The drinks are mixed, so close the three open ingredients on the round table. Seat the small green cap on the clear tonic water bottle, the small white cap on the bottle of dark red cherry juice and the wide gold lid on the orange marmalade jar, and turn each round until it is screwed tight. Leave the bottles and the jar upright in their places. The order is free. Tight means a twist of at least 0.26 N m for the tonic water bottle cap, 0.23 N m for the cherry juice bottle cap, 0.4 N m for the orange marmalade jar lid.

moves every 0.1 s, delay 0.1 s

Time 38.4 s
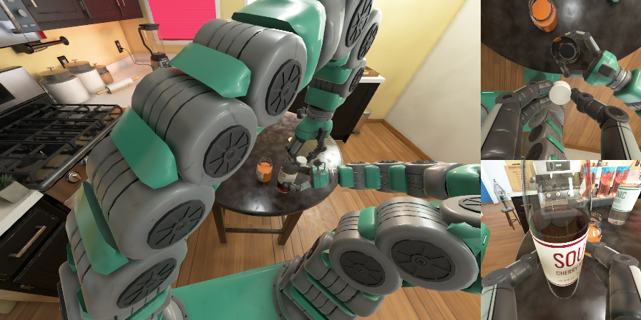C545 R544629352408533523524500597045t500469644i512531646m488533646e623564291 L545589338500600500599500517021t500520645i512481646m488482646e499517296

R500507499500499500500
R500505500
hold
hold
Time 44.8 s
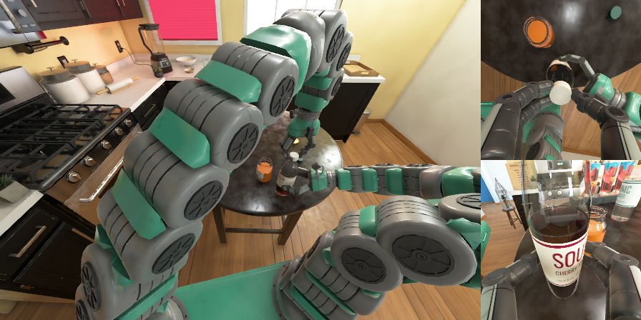C544 R544633352408533522523500597045t500469644i512530645m488532646e624567293 L544597352500600500599500515021t500521645i512482645m488483646e501523306

L500502500500536499500
L500502500500540500500
L500502499500542500500
L501502499500542500500
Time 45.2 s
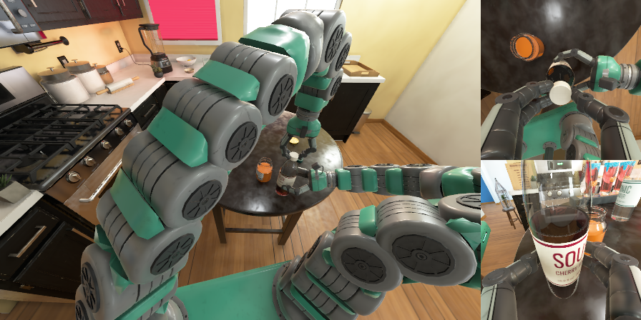C544 R544633352408533522523500597045t500469644i512530645m488532646e624567293 L544597352500600500594500465021t500521645i512482645m488483645e501523306

L501502499500542500500
L500501499500542500500
L500502499500542500500
L500502499500542500500
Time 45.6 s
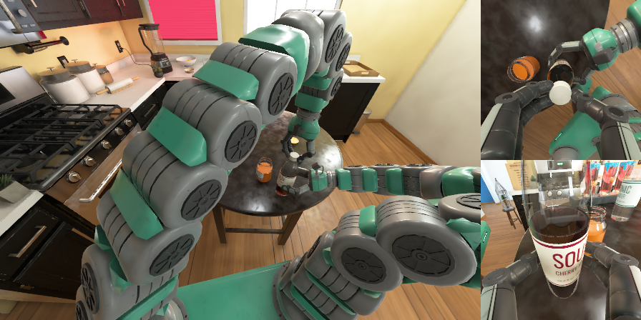C544 R544633352408533522523500597045t500469644i512530645m488532646e624567293 L544597352500600500558500419021t500521645i512482645m488483645e501523306

L500502499499542500500
L500501499499542500500
L500501500500542500500
L500502500500542500500
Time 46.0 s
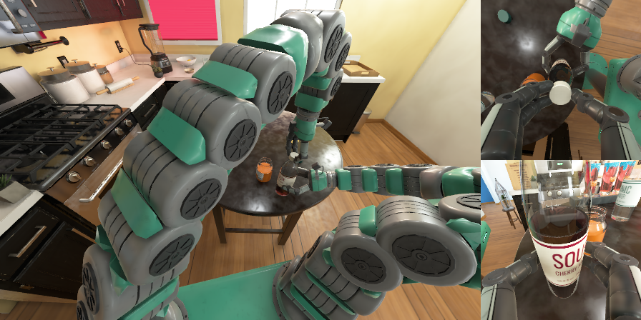C544 R544633352408533522523500597045t500469644i512530645m488532646e624567292 L544597352500600500503500400021t500521645i512482645m488483645e501523306

L500502500500541501500
L500501499500541501500
L500501499500541500500
L500501499500542500500
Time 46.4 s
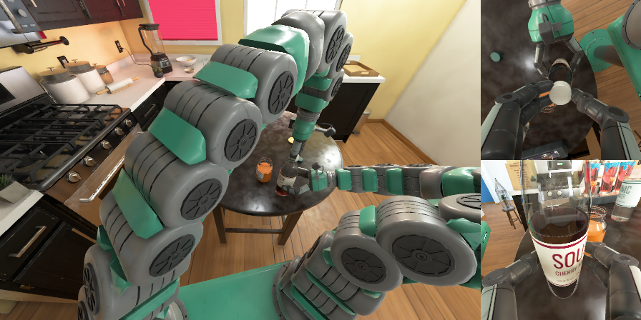C544 R544633352408533522523500597045t500469644i512530645m488532646e624567292 L544597352500600500447500415021t500521645i512482645m488483646e501523306

L500502500500542500500
L500502500500541500500
L499501500500541500500
L499501500500541500500
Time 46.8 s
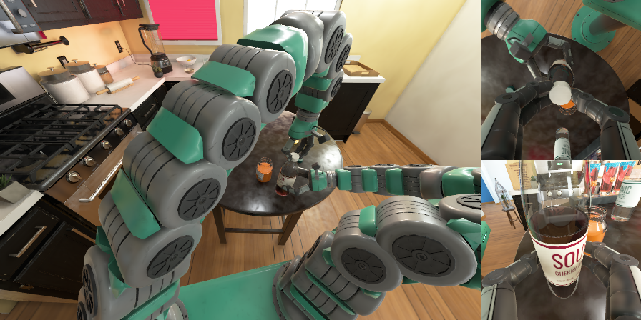C544 R544633352408533522523500597045t500469644i512530645m488532646e624567292 L544597352500600500409500459021t500521645i512482645m488483646e501523306

L500502500499541500500
L500502500499541500500
L500501500500542500500
L500501500501542500500
